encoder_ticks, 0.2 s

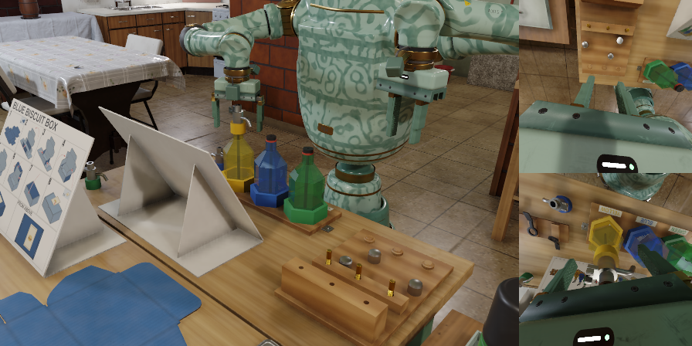R joints 85 30 -82 117 120 -118 -89, 399 -89 192, 0 1 -100, -56 83 1, 110. L joints 142 81 -123 116 141 -118 74, 391 410 307, 1 -1 -100, 0 -100 1, 39. Torso joints 315. Base. Camera 1096 867 590, -57 -71 -42, -78 63 1
3013,2394,1116,3383,3412,710,1036,110,3666,2966,650,3364,3649,701,2885,39,315,0,0,2048

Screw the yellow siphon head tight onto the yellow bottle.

2968,2388,1169,3387,3427,642,750,110,3668,2966,650,3364,3650,699,2886,39,314,0,0,2048
